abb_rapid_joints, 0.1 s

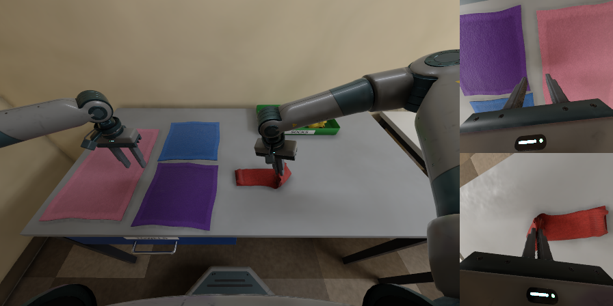R joints 99 29 -117 118 -94 85 -68, 508 -196 879, 0 -32 -95, 41 87 -29, 6. L joints 86 64 -93 115 85 -85 52, 528 369 902, 0 0 -100, 0 100 0, 50. Torso joints 699. Base. Head 0 49. Camera 134 1 1421, 66 0 -75, 0 -100 0
T_ROB_R: MoveAbsJ [99.2,28.8,-116.8,117.5,-94.3,85.1,-68.3], vmax, fine, tool0;
T_ROB_R: g_MoveTo 5.7;
T_ROB_L: MoveAbsJ [85.9,63.6,-93.0,114.7,85.3,-84.7,51.7], vmax, fine, tool0;
T_ROB_L: g_MoveTo 49.9;
Set_torso [698.5];
Set_base [0.0,0.0,0.0];
Set_head [-0.1,48.7];

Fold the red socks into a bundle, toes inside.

T_ROB_R: MoveAbsJ [98.4,22.5,-117.8,112.4,-92.5,88.6,-74.3], vmax, fine, tool0;
T_ROB_R: g_MoveTo 3.3;
